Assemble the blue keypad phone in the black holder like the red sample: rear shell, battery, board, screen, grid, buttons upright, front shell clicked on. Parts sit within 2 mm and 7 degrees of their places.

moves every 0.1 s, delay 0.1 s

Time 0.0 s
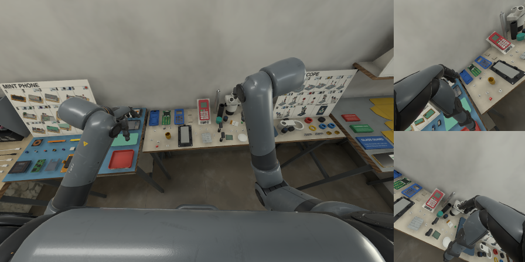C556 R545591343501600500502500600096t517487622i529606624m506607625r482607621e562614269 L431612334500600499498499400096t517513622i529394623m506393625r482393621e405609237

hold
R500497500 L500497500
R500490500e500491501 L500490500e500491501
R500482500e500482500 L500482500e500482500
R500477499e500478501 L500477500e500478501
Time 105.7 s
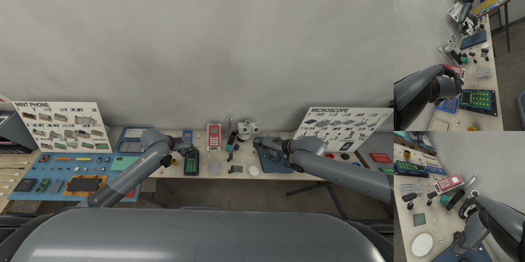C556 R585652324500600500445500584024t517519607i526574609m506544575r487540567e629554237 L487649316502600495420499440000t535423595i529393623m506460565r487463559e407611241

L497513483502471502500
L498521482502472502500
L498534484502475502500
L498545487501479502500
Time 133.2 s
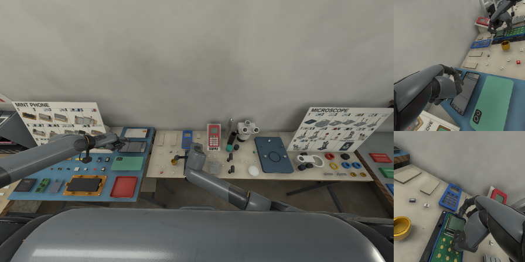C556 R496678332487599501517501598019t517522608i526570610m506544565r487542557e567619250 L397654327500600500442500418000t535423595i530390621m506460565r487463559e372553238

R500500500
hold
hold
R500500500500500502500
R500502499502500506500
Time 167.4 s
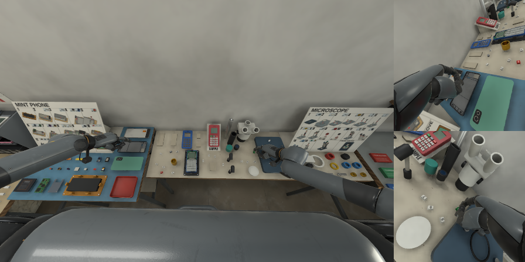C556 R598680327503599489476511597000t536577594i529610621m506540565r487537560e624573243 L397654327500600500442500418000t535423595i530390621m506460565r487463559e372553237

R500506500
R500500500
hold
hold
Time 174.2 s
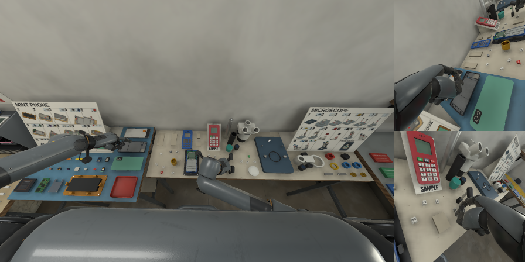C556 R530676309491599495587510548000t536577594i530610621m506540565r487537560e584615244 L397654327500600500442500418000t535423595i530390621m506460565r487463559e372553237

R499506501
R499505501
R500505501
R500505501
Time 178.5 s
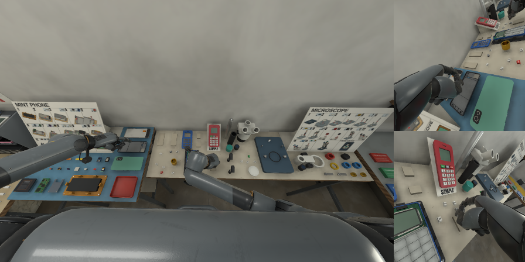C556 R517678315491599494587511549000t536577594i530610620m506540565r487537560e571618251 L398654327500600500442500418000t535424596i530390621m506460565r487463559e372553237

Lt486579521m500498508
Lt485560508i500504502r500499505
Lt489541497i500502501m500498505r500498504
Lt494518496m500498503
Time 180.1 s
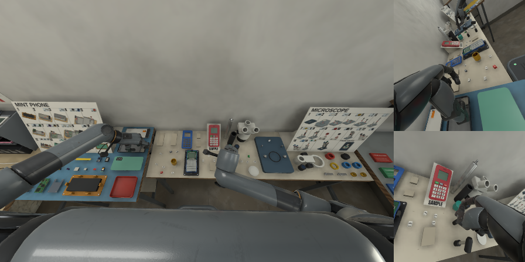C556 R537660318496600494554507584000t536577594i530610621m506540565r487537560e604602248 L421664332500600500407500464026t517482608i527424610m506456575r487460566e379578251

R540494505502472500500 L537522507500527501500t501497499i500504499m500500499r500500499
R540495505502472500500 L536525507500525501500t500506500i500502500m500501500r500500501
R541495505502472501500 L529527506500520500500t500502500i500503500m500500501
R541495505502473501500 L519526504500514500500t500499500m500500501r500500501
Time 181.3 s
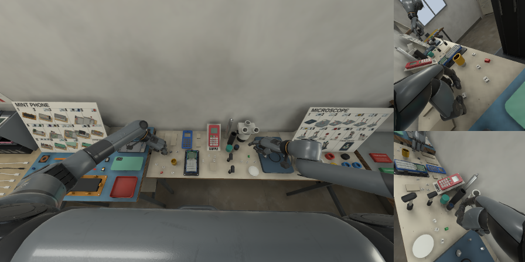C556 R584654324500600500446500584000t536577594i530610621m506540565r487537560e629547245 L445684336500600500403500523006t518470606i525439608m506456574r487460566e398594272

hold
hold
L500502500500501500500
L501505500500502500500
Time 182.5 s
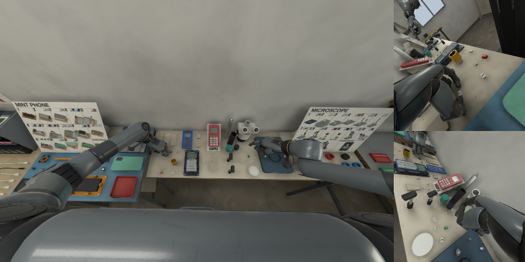C556 R585654324500600500445500584000t536577594i530610621m506540565r487537560e629547245 L445689336500600500403500525009t518472607i526436609m506456575r487460567e401596273

L500500499t499500501
hold
L499500501
hold
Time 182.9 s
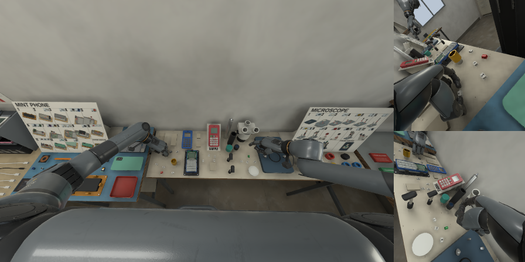C556 R585654324500600500445500584000t536577594i530610621m506540565r487537560e629547245 L445689336500600500403500525009t517471607i526436609m506456575r487460567e401596273

L500500500i500500501
hold
L500500500
L500499500
L500498500t500501501
L500498500
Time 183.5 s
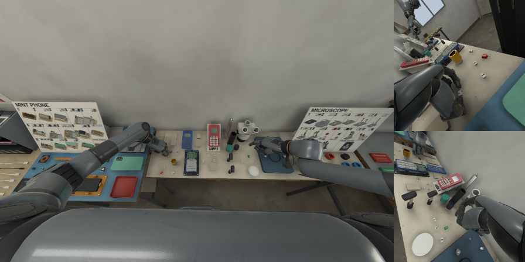C556 R585654324500600500445500584000t536577594i530610621m506540565r487537560e629547245 L445689336500600500403500525009t517471608i525436609m506456575r487460567e401596273

Lt501500500
Lt500500499i500500499
hold
Lt500497500i500504500
L499500501t500495500i500505500
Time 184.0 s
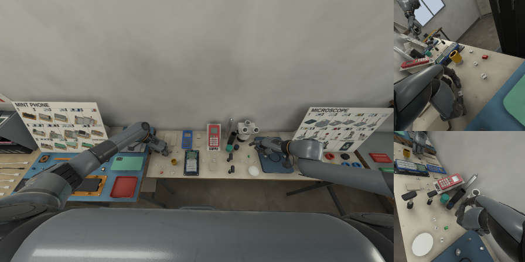C556 R585654324500600500445500584000t536577594i530610621m506540565r487537560e629547245 L445688336500600500403500525009t517472607i526436609m506456575r487460567e401596273

Lt500496500
Lt500497500i500505500
Li500505500
Lt500498500i500505500
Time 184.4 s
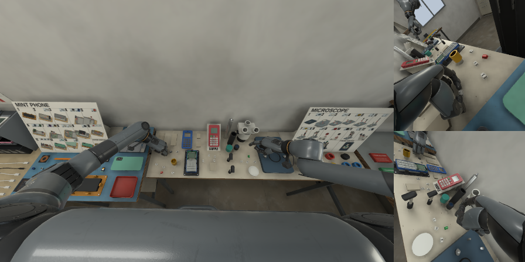C556 R585654324500600500445500584000t536577594i530610621m506540565r487537560e629547245 L445688336500600500403500525002t517468608i525441609m506456575r487460567e401596273

Lt500501499i500501499
L500500500t501499498i500502498m500500498r500500498
L500499500m500500497r500500497
L500498500t501496499i500503499
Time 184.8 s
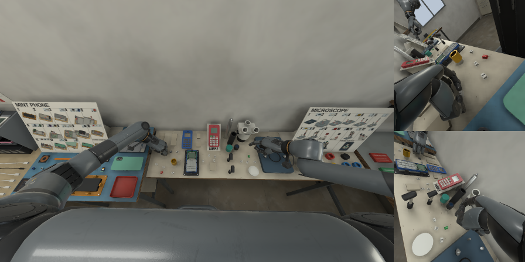C556 R585654324500600500445500584000t536577594i530610621m506540565r487537560e629547245 L445688336500600500403500525001t517468607i525444608m506456574r487460566e401596273

L500497500m500500497r500500497
L500494500m500500497r500500497
L500491499t500497499m500500497
L502486498m500500497r500499498
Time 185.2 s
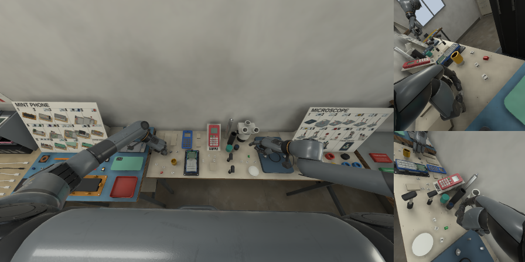C556 R585654324500600500445500584000t536577594i530610621m506540565r487537560e629547245 L445686336500600500403500525001t518467607i525444609m506456570r487460562e400596273

L507476495500498500500m500500497r500499498
L515468491500496500500
L525469484500494500500
L533475479500491500500
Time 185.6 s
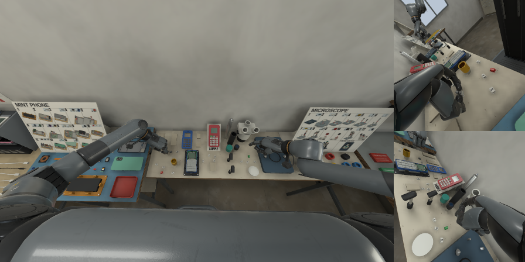C556 R585654324500600500445500584000t536577594i530610621m506540565r487537560e629547245 L450675333500600500402500521001t517467607i525444609m506456567r487459560e395592269

L538483475500490500500
L541489474500490500500
L542494474500489500500
L543497474500489500500
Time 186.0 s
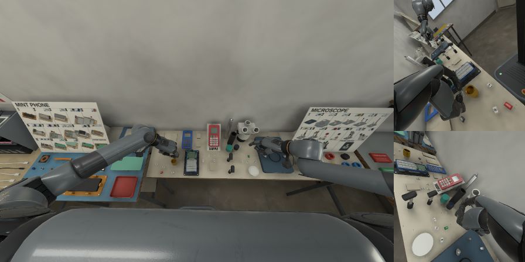C556 R585654324500600500445500584000t536577594i530610621m506540565r487537560e629547245 L467668323499600500400499506001t517467607i525444609m506456567r487459560e391592262

L543503474500489499500
L540509476500490499500
L531516481500492500500
L520520487500495500500
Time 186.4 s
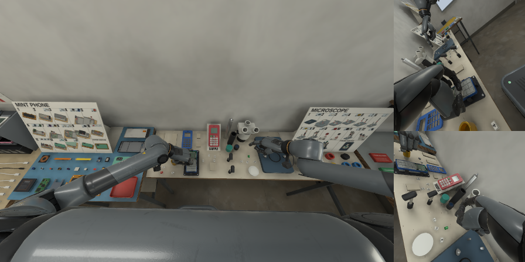C556 R585654324500600500445500584000t536577594i530610621m506540565r487537560e629547245 L485670312500600500401500490001t517467607i525444609m506456567r487459560e396600256

L510519493
L502514498501499500500
L500507500
hold
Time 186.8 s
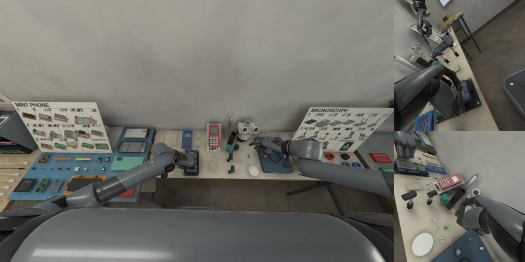C556 R585654324500600500445500584000t536577594i530610621m506540565r487537560e629547245 L488678309499600500401499486001t517467607i525444609m506456567r487459560e401605252

hold
L499502499499499499500
L499504499499497498500
L499505499
L500505499
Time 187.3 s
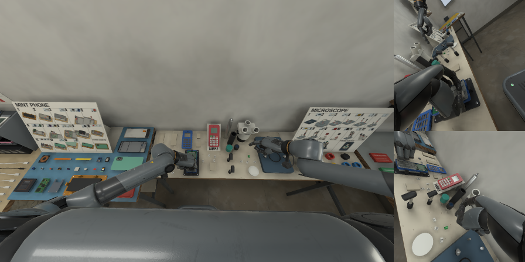C556 R585654324500600500445500584000t536577594i530610621m506540565r487537560e629547245 L488679309501600500401501484001t517467607i525444609m506456567r487459560e401605251

L500505499
L500504500
hold
L500501500
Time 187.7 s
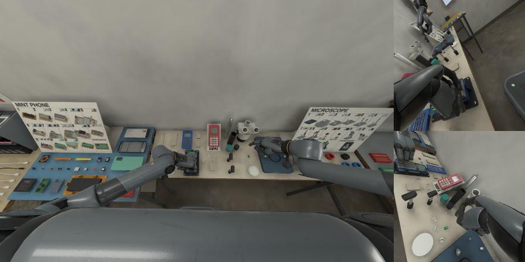C556 R585654324500600500445500584000t536577594i530610621m506540565r487537560e629547245 L488680309501600500401501484001t517467607i525444609m506456567r487459560e401606251

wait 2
Lt500498500
Lt500499500i500501499
Lt500501500i500499500
hold
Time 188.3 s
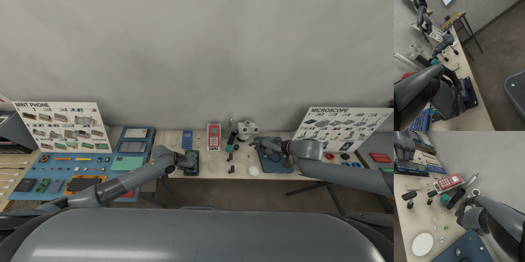C556 R585654324500600500445500584000t536577594i530610621m506540565r487537560e629547245 L488681309501600500401501484001t517467607i525444609m506456567r487459560e401606251

Lt500502500i500498500
Lt500503500i500496500
Lt500501500i500495500m500500503r500501503
Lm500500505r500501505
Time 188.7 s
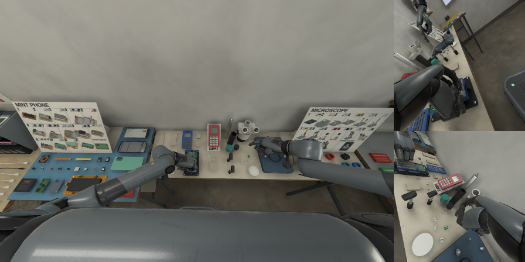C556 R585654324500600500445500584000t536577594i530610621m506540565r487537560e629547245 L488681309501600500401501484004t517469607i525441609m506456567r487459560e402606251

Lm500500506r500501505
L500500500m500500505r500500504
hold
Lm500500502
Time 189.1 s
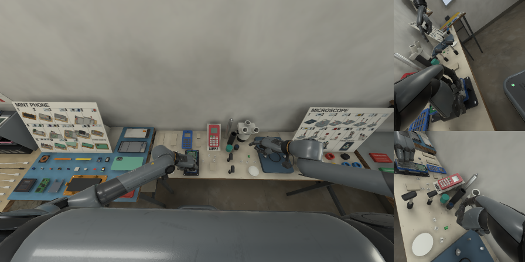C556 R585654324500600500445500584000t536577594i530610621m506540565r487537560e629547245 L488681309501600500401501484006t517469607i525438609m506456573r487460565e402606251

Lr500500501
Lt500502501i500498500
L496496500
L491492499500498500500t500502500
L480494499500495500500
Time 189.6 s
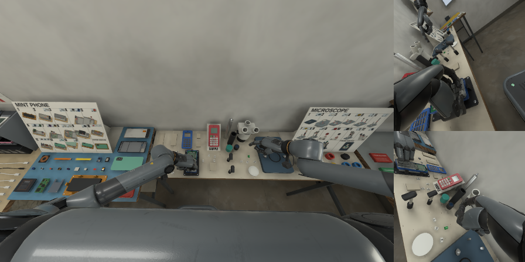C556 R585654324500600500445500584000t536577594i530610621m506540565r487537560e628547245 L487680309501600500401501483008t517471608i525436609m506456575r487460567e401605251

L468498499500493500500
L459500498500492501500
L454500499500491501500
L452501499500490500500
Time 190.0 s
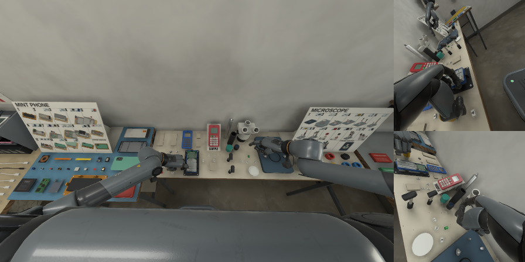C556 R585654324500600500445500584000t536577594i530610621m506540565r487537560e629547245 L473678308500600500404500473009t517471607i526436609m506456575r487460567e394600245

L453502498500490500500
L459505498500491500500
L468509499500493500500
L479511500500495501500
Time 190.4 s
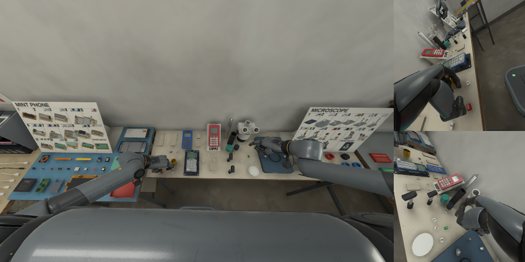C556 R585654324500600500445500584000t536577594i530610621m506540565r487537560e629547245 L455679308501600500408501461009t517471607i526436609m506456575r487460567e385590238

L492511500
L498508500
hold
hold
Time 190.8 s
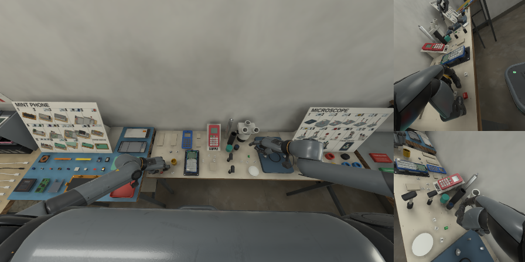C556 R585654324500600500445500584000t536577594i530610621m506540565r487537560e629547245 L450684308500600500410500457009t517471607i526436609m506456575r487460567e385589236

hold
L500502499500504500500
L501504499499508499500
L501505500499507500500
L500505501
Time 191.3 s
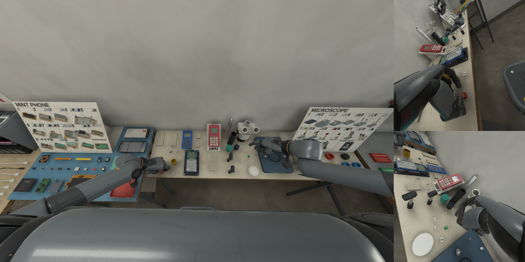C556 R585654324500600500445500584000t536577594i530610621m506540565r487537560e629547245 L450685307500600500408500462009t517471607i526436609m506456575r487460567e384589240

L500506499
L500505499
L500505500
L500506501
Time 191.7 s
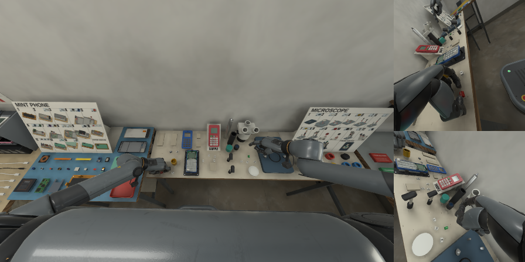C556 R585654324500600500445500584000t536577594i530610621m506540565r487537560e629547245 L450687307500600499407499464009t517471607i526436609m506456575r487460567e385590241

L500506500
L500506500
L500500500
hold
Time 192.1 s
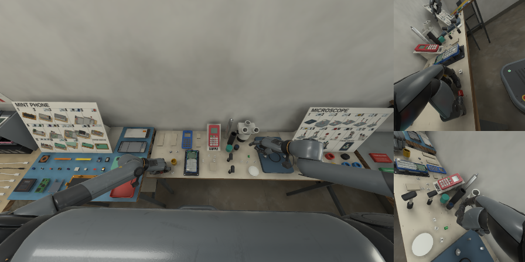C556 R585654324500600500445500584000t536577594i530610621m506540565r487537560e629547245 L450689307500600499407500464008t517471607i525437608m506456575r487460567e386591241

Lt500500501
hold
hold
hold
L500498499
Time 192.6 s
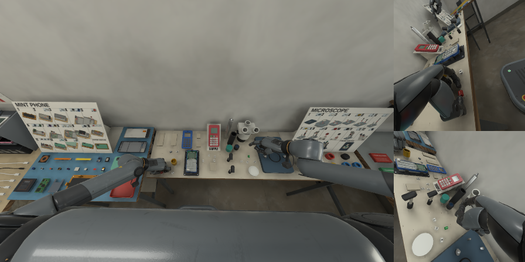C556 R585654324500600500445500584000t536577594i530610621m506540565r487537560e629547245 L450689307500600499407500464008t517471608i525436609m506456575r487460567e386591241

L500497499
hold
hold
hold
